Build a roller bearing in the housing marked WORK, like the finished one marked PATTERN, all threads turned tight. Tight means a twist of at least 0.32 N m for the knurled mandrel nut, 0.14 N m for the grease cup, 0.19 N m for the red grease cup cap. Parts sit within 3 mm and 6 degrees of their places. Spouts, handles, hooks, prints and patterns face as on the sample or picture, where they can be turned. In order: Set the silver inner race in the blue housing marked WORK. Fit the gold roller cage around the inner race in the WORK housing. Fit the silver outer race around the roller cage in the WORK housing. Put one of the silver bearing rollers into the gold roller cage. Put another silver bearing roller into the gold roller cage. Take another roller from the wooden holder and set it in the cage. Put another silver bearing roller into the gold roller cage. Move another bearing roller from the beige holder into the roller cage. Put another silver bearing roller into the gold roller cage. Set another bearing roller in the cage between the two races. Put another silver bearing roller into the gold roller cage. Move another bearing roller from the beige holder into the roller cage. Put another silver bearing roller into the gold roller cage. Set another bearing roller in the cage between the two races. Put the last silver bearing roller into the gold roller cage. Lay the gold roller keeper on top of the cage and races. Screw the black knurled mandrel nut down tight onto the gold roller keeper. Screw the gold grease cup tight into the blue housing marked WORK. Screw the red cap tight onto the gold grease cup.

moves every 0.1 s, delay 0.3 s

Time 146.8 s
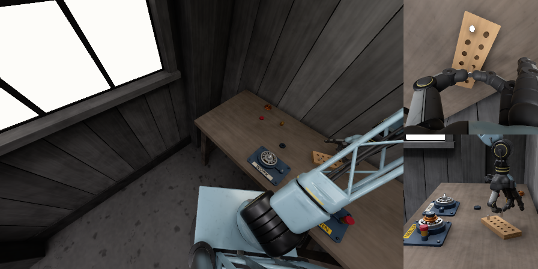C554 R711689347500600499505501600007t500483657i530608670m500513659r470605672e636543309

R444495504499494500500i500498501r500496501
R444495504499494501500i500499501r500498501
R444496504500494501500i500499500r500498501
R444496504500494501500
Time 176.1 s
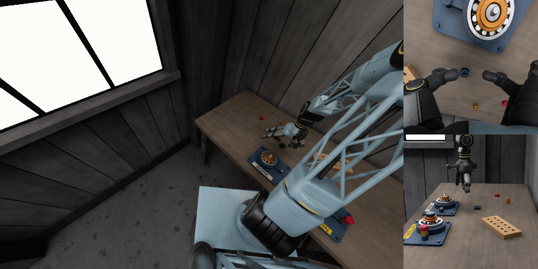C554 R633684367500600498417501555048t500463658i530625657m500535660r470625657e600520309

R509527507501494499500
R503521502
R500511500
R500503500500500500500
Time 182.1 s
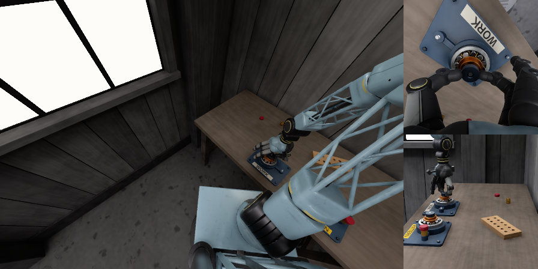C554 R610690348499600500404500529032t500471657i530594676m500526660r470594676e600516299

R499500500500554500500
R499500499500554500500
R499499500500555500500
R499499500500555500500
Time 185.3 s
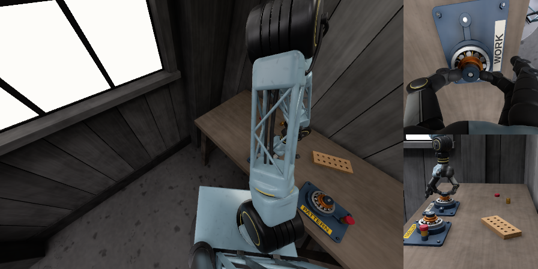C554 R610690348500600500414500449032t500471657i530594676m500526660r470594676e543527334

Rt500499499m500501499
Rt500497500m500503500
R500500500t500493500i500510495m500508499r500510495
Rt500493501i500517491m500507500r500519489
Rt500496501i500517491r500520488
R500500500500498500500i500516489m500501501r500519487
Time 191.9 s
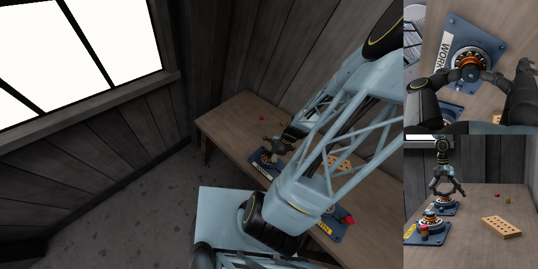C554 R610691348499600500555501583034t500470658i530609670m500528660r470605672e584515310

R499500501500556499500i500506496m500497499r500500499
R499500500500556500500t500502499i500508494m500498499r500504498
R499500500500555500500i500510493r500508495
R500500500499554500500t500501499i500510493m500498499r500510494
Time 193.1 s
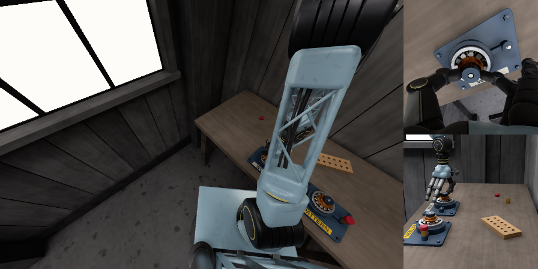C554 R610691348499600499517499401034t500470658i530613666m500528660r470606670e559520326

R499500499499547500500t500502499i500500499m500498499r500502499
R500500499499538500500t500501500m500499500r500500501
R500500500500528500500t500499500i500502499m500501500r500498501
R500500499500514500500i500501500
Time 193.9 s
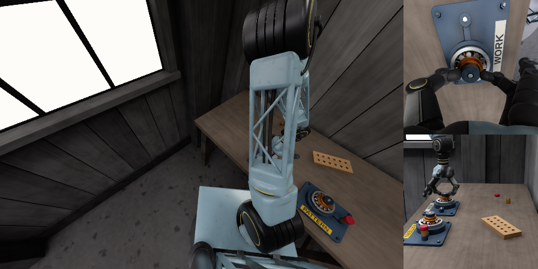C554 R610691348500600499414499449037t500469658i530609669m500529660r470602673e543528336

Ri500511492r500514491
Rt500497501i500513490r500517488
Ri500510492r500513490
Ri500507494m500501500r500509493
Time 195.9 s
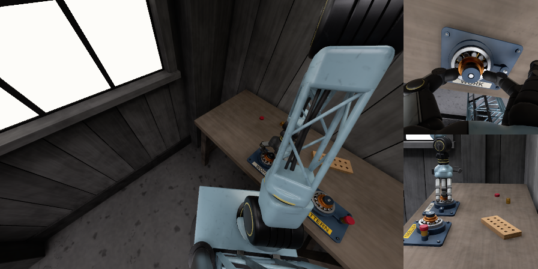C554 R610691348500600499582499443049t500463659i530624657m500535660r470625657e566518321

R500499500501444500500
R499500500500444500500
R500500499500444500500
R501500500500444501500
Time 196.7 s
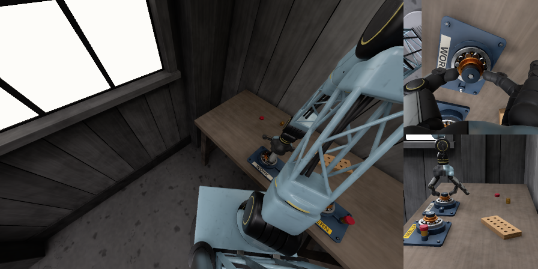C554 R610691348500600499547501588049t500463659i530624657m500535660r470625657e582516311

R501500500500444501500
R500500500500444501500
R500500500500445500500
R500500500500445500500
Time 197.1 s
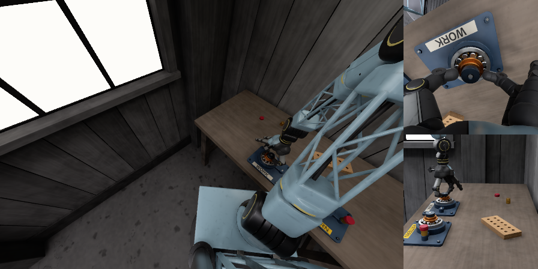C554 R610691348500600499464501593049t500463659i530624657m500535660r470625657e589516307

R500500500500444500500
R501500499500445500500
R500500500500446500500
R499500500500447500500
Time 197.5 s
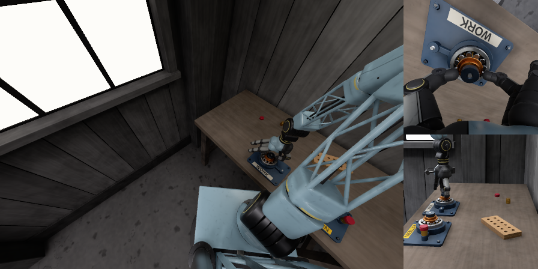C554 R610691349500600499406500535049t500463659i530624657m500535660r470625657e597516302

R500500500500447500500
R500500500500447501500
R500500500500447500500t500501499m500499500
R500500500500456500500t500504499m500495500
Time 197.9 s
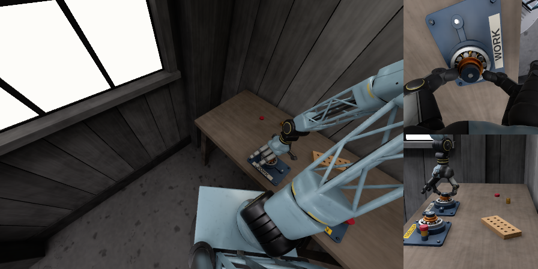C554 R610691348500600499411500455049t500463659i530624657m500535660r470625657e605518297

R500500500500468500500t500505499
R500500500500482500500m500495500
Rm500496500
R499500500500508500500m500499500
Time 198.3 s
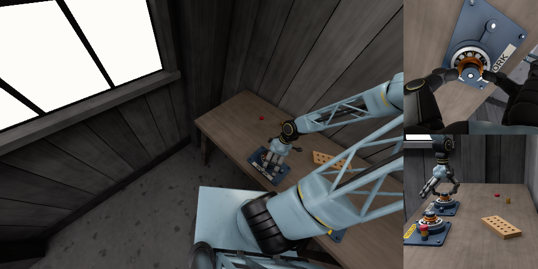C554 R610691349500600499462499407045t500464658i530624657m500532660r470625657e614521292

R500500500500521500500t500504499i500499501m500495498r500498502
R500500500500535500500t500508497i500494505m500489495r500493506
R500500501500545500500t500512496i500493506m500483492r500493506
R500500501500551500500i500492506m500485493r500492506
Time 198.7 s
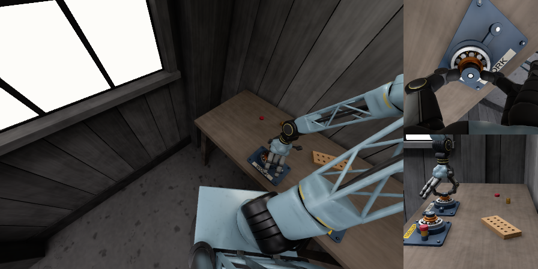C554 R610691349500600499464499407038t500468658i530624657m500529660r470625657e615521291

R500499500500553500500t500509497i500492506m500486495r500492506
R500499500500553500500t500507498i500492506m500489496r500492506
R500500500500554500500t500505498i500492505m500492497r500492505
R500500500500554500500t500503499i500492505m500495498r500492505
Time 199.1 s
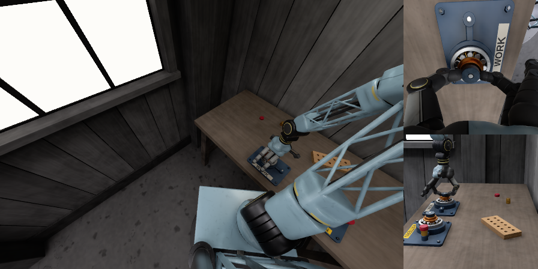C554 R610691349500600499413499451032t500471657i530617663m500526659r470617663e608519296

R499500500500555500500t500502499i500492505m500497499r500492505
R499500500500556500500t500501500i500492504m500498500r500492504
R500500500499556500500i500498501m500499500r500498501
R500500500499556500500t500501500i500505497r500505497
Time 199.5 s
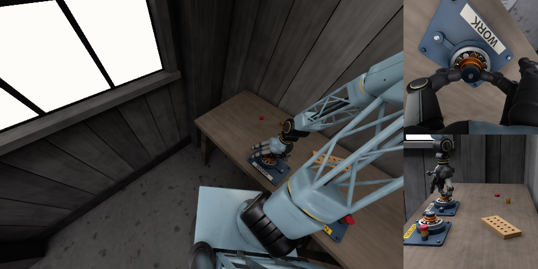C554 R610691349499600499404500530033t500470658i530607670m500527660r470607670e600517301

R499500500500556500500i500510494r500510494
R499500500500557500500i500510494m500499500r500511493
R500500500500557500500i500508495r500508495
R500500500500556499500t500502499m500498499
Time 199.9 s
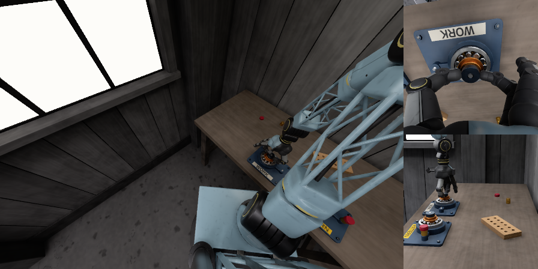C554 R610691348499600499459501591035t500469658i530606671m500528660r470605671e592516305

R499500500500556499500i500501500m500497499r500501500
R499500500500556500500t500503499i500498502r500497502
R500501500500556500500m500496498r500498501
R500500500500556500500i500499500
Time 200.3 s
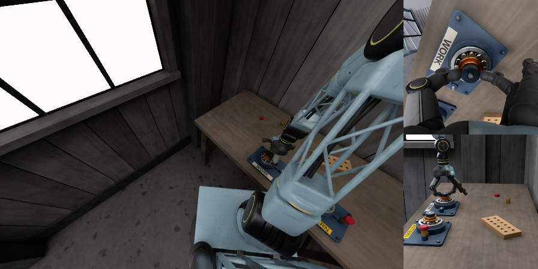C554 R610691348500600499543501591035t500469658i530615665m500528660r470615665e584516310

R499500500500556500500r500497502
R500500499500556500500i500499501r500494504
R500500500499556500500i500494504m500495499r500493504
R499500500499555500500t500503499r500495503
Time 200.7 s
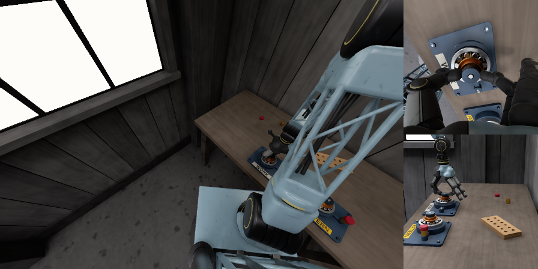C554 R610691348500600500596500527034t500470658i530613667m500528660r470613666e577516314

R499500500500554500500i500498501r500496502
R499501499500553500500t500502499i500498501m500496498
R500501499500553499500m500496499r500499500
R499500500500552499500i500499500m500497499r500503499
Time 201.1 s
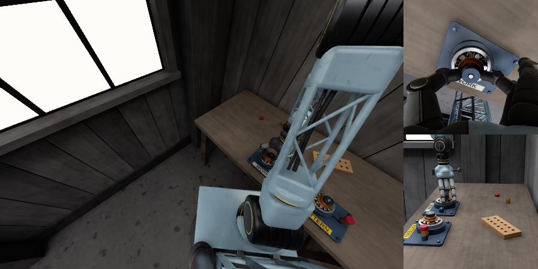C554 R610691348499600499585500447034t500470658i530607670m500528660r470606671e569518320

R499500500500552500500i500501499r500504498
R500501500500552500500
R499501500500551500500r500501499
R499500500500550500500r500501499
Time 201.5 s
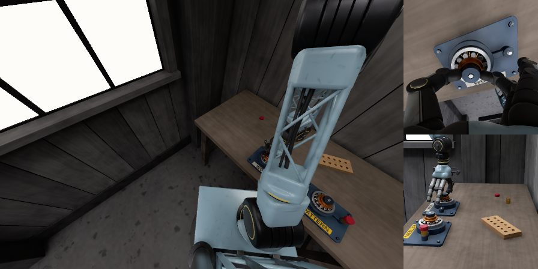C554 R610691348500600499521499402034t500470658i530607670m500528660r470607670e560520325

R499501500500549500500m500496499
R499501500499544500500t500501500m500498500r500499500
R499500500499536500500t500501500m500499500r500500501
R500500500500524500500t500499500m500501500
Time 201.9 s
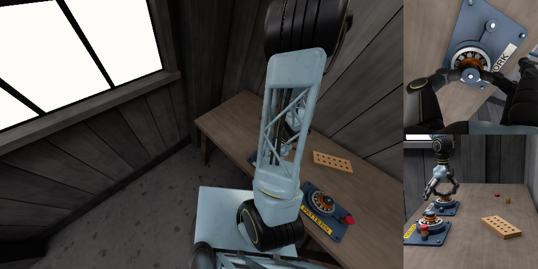C554 R610691348500600499447499415034t500470658i530608669m500528660r470608669e550524331

R500501500500511500500m500501500
Rt500499500m500502500
Rt500498500m500502500r500499500
Rt500495500m500506500
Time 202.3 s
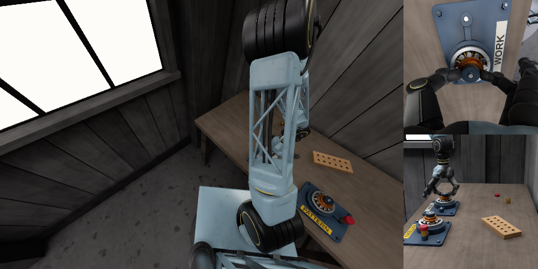C554 R610691348500600499414499449036t500469658i530608669m500528660r470609669e543528336

Rt500493501i500508495m500508502r500507495
Rt500492501i500512492m500505501r500512491
Rt500497501i500513491r500513490
Ri500509493r500510492
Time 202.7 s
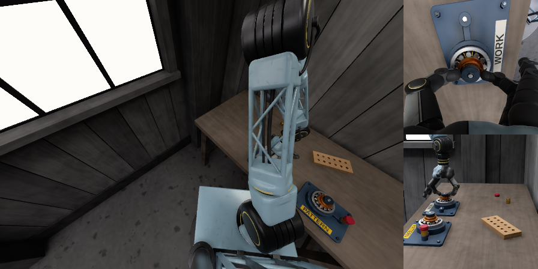C554 R610691348500600499414499449042t500467658i530608669m500532660r470608670e542529337

Rt500501500i500505496
R500500500500495500500i500503497r500504497
R500500500500485500500
R500500500500472500500i500503498
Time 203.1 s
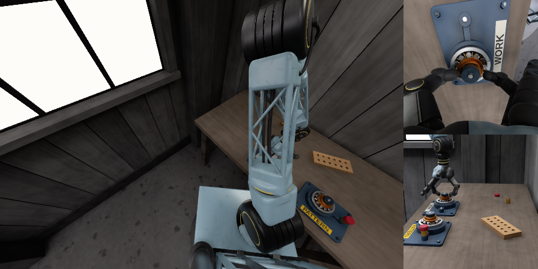C554 R610691348500600499414499449050t500462659i530622659m500535661r470622659e542529337

R500499500500460500500i500504496
R500499500500453500500i500503497
R500500500500451500500i500501499
R500500500500450500500r500501499
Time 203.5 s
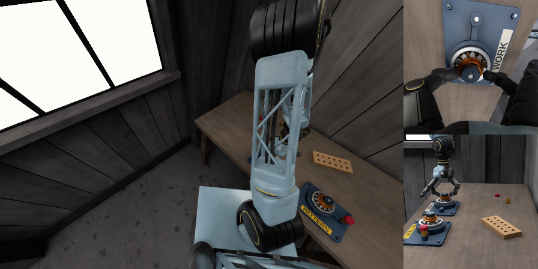C554 R610692348500600499428499431049t500463659i530622659m500535661r470624658e545527335

R500500500500449500500
R500500500500448501500
R500500500500448501500
R500499500501448500500
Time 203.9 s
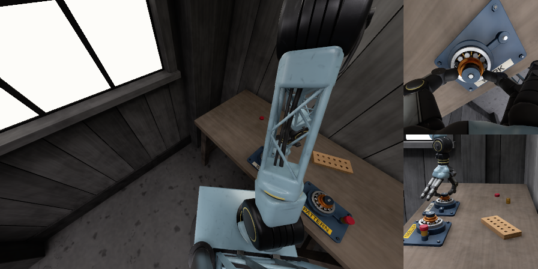C554 R610692348500600499502499400049t500463658i530625657m500535661r470624658e555522329

R500499499501447500500r500502498
R500500499500446500500
R500500500500446500500
R500500500500446500500
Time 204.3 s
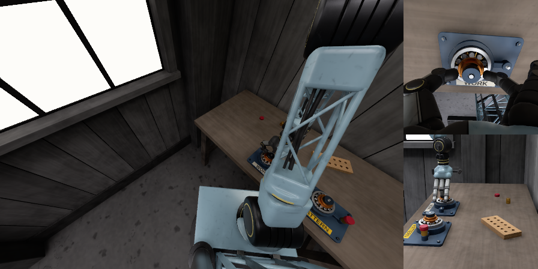C554 R610692348500600499573499431049t500463658i530625657m500535661r470623658e565519323

R500499500500445500500
R500500500500445501500
R500500500499445501500
R501500500500444500500
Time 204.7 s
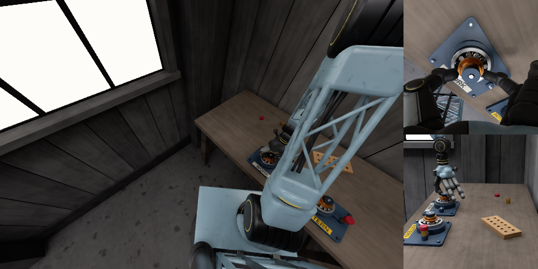C554 R610692348500600499600500507049t500463658i530625657m500535661r470623659e573517317

R500500500500443500500
R500500499500443500500
R500500500500444501500
R500500500500446501500
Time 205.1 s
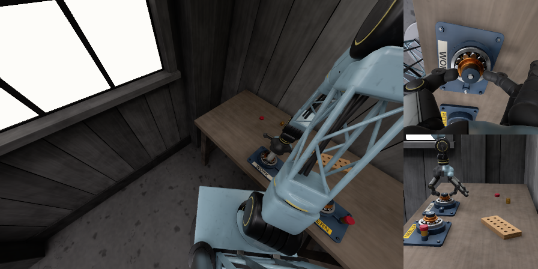C554 R610692348500600499560501580049t500463658i530625657m500535661r470623659e581516313

R500500500500452500500
R500500500500463500500
R500500500500475500500t500503499m500497499r500502498
R501500500500488500500t500506499m500493499
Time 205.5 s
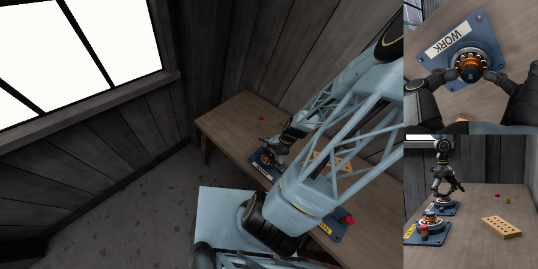C554 R610692348500600499482501598049t500463658i530625657m500535661r470623659e588516308

R500500500t500509499m500490499
Rt500510500m500489500
Rt500503500m500501500
Rt500506498i500498502m500491496r500501499
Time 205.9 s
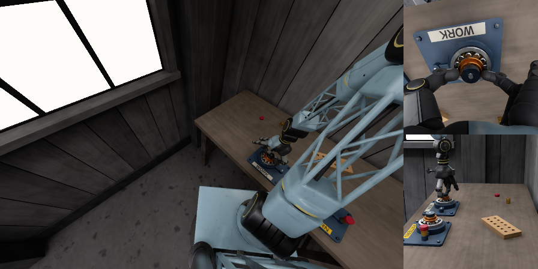C554 R610692348500600499452501588042t500466658i530625657m500531660r470622659e591516306

Rt500512494i500493506m500479489r500498502
Rt500511495i500493506m500481491r500496504
R500500500500504500500t500510496i500492506m500482492r500495504
R500500500500513500500t500510496i500492506m500481492r500496503
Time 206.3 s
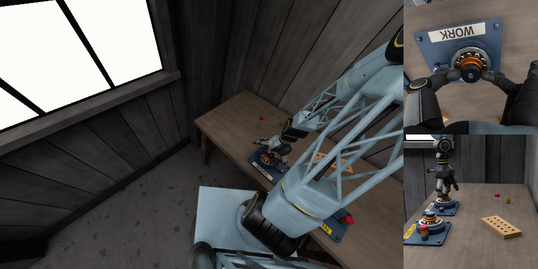C554 R610692348500600499452501588039t500469658i530624658m500531661r470621660e591516306

R500500500500525500500t500511496i500492506m500480491r500495503
R501500500500538500500i500492505r500495504
R501500500500547500500t500512495i500494504m500479490r500494504
R500500500499552500500i500495503m500478489r500494504
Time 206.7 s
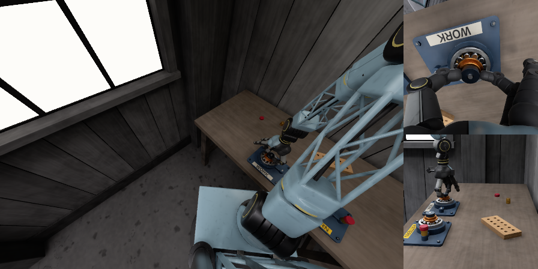C554 R610692348500600499464501593035t500470657i530614665m500529660r470616664e591516307

R500500500499554500500t500513495i500495503m500477489r500498501
R500500500499554500500m500476488r500497502
R500500499499554500500t500514494i500496502r500496502
R500500500500554500500t500515493i500496502m500477489
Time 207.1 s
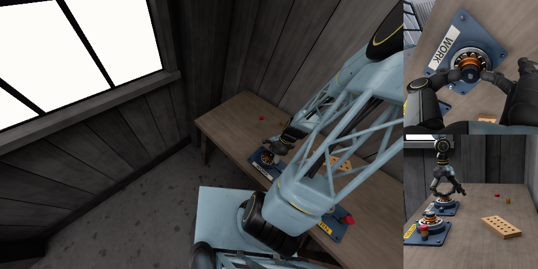C554 R610692349499600499534501594035t500471657i530607670m500529660r470608670e586516310

R500500500500553500500r500497502
R500500500500552500500i500497501m500476488r500496502
R500500500499549500500t500516493i500497501m500475488r500496502
R499500498499543500500
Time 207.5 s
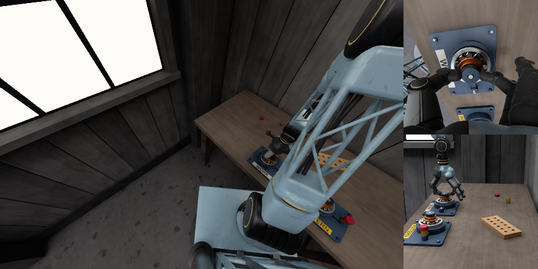C554 R610692348499600500591501541032t500471658i530602673m500527659r470605672e579516314

R499500497500536499500i500498501m500474487r500496502
R499500498500529499500t500516492i500498501m500473486r500496502
R499500500500522500500
R500500500500516500500t500517491i500498501m500472485r500497501
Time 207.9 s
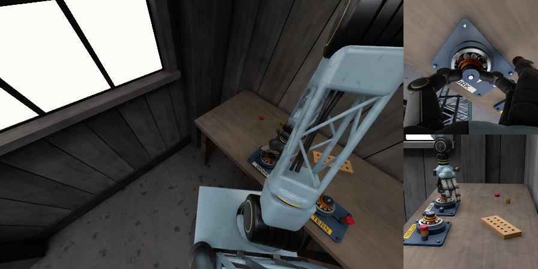C554 R610692348499600499597500476031t500472657i530598674m500527659r470601674e572517318

R500500500500511500500
hold
hold
Ri500498501r500499501
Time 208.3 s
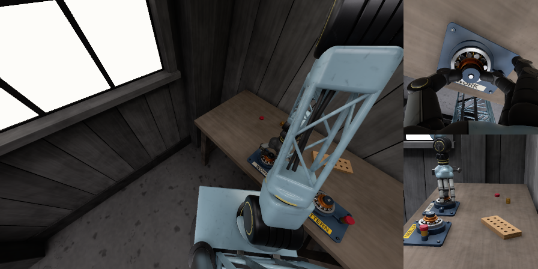C554 R610692349500600499587499450031t500472657i530597675m500527659r470596676e568518320

Rt500512495i500499501m500479491r500499500
Rt500504499i500500501m500493498r500499500
Rt500499500i500501499m500499500r500501500
Rm500501500
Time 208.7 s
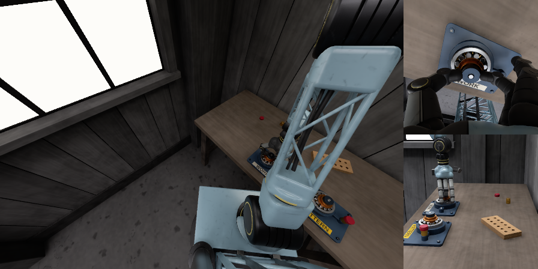C554 R610692348500600499586499449031t500472657i530595676m500527659r470595676e568518321

Rt500499500r500501500
hold
Rt500497500m500502500
Rt500492500i500510495m500506501r500511494
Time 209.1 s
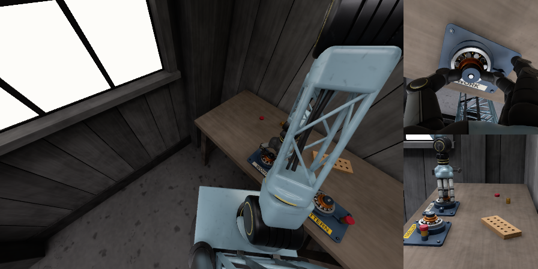C554 R610692348500600499585500448035t500470658i530596675m500529660r470596676e568518321

Rt500491501i500515492m500508502r500517490
Rt500494501i500521488r500518489
Rt500498500m500502500r500516489
Ri500513491r500513490
R500498500t500501500i500507494r500509493
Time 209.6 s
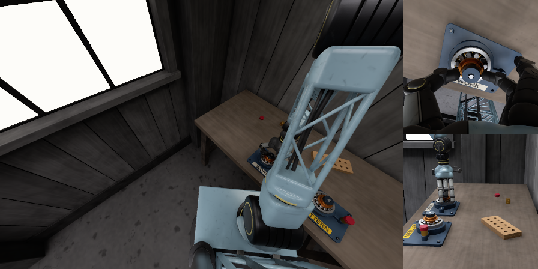C554 R610692348500600499585500447042t500466658i530601673m500532660r470601673e568518321

R500492500m500499500
R500485499i500503497r500503498
R500482499i500504497
R499485500i500504496
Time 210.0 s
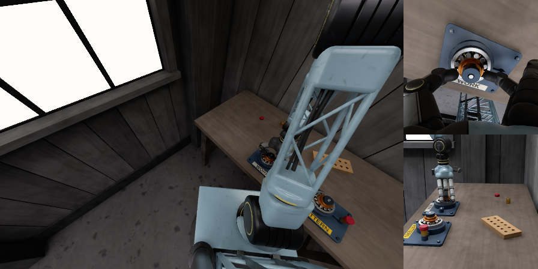C554 R610692348500600499585500447050t500463658i530621660m500536661r470621660e568518320

R500492501i500503497
Ri500501499r500502498
R500500500r500502498
hold
